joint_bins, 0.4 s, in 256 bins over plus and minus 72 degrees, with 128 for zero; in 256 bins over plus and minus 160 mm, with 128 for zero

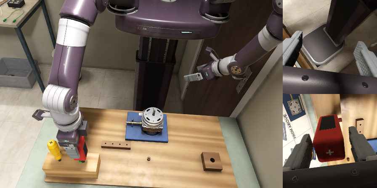R joints 12 57 33 46 1 45 -104, 559 -292 209, 0 1 -100, -100 -2 0, 66. L joints 20 49 37 113 40 28 -17, 162 152 199, -50 -50 -71, -71 70 1, 94. Torso joints 973. Base. Camera 867 -122 800, -68 4 -73, -2 100 7

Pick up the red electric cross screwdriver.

128 132 127 126 128 127 128 179 128 128 128 128 128 128 128 255 128 128 128 128
